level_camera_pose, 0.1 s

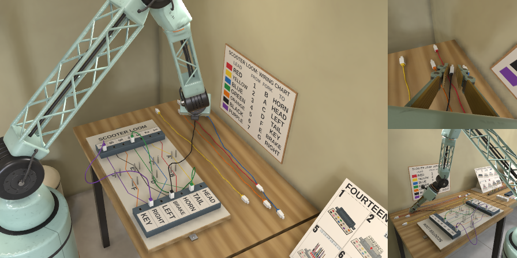R 42 997 1485, 3 67 74, 100 0 -4, 26. Camera 1029, 2 59 81, 100 -4 0
R511749621503567574600500496026

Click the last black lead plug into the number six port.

R511749621503567574600500496002
